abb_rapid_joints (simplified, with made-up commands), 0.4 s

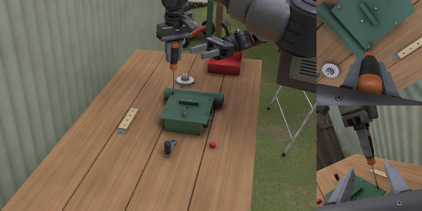R joints 49 55 -91 110 17 15 -125, 499 -125 192, 40 92 0, 92 -40 0, 54. L joints 103 -7 -111 75 -71 17 139, 545 -24 200, 2 -1 -100, 56 83 1, 29. Torso joints 804. Base. Camera -102 1060 721, 48 -73 -49, -84 -54 -1
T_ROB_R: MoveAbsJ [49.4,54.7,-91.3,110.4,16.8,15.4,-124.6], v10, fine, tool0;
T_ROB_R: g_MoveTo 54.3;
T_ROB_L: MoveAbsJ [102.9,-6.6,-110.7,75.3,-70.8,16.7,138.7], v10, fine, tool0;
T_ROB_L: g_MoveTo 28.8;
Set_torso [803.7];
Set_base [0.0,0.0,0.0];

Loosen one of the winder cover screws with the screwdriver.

T_ROB_R: MoveAbsJ [49.5,54.7,-91.3,110.5,16.7,15.3,-124.6], v10, fine, tool0;
T_ROB_L: MoveAbsJ [104.9,-6.5,-112.6,76.6,-68.5,18.8,128.1], v20, fine, tool0;
T_ROB_L: g_MoveTo 0.4;
